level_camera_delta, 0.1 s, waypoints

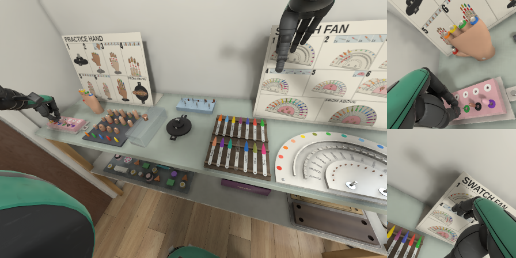R 201 147 371, 0 100 0, 41 0 91, 96, tips 15 -12 123, 21 106 124, 4 106 125, -13 107 122, -28 104 102. L -609 338 454, -17 98 7, 6 8 -99, 0, tips 15 -37 124, 17 -51 125, 6 -44 70, -10 -40 62, -22 -39 56. Camera 404, -7 71 70, 100 10 0

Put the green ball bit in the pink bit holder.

R500500500500501500500 L500500501500500500500t501495498i500500500m500500501r500500500l500500500
